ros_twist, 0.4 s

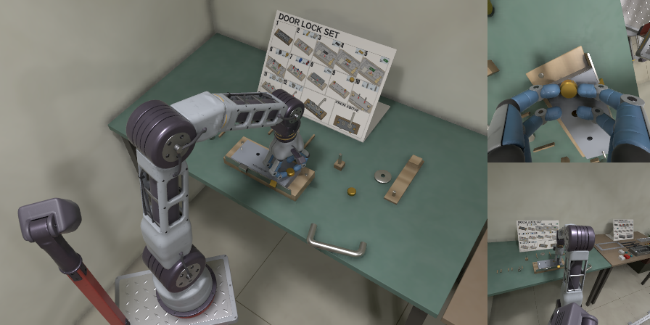R 544 -354 60, 1 0 -100, -32 95 0, 23, tips 19 -19 131, 18 20 131, -18 19 131, -18 -18 131. Base. Camera -295 -185 1143, 64 -3 -77, -17 -98 -10

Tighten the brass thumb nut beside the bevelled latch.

twist: {linear: {x: 0.001, y: -0.006, z: -0.002}, angular: {x: 0.00, y: 0.00, z: -0.36}}
gripper: {position: 0.017}
thumb: {thumb_x: -0.002, thumb_y: 0.004, thumb_z: -0.006}
index: {index_x: 0.000, index_y: -0.013, index_z: -0.008}
middle: {middle_x: 0.000, middle_y: -0.016, middle_z: -0.007}
ring: {ring_x: 0.000, ring_y: 0.016, ring_z: -0.007}
cmd_vel: {linear: {x: 0.000, y: 0.000}, angular: {z: 0.000}}
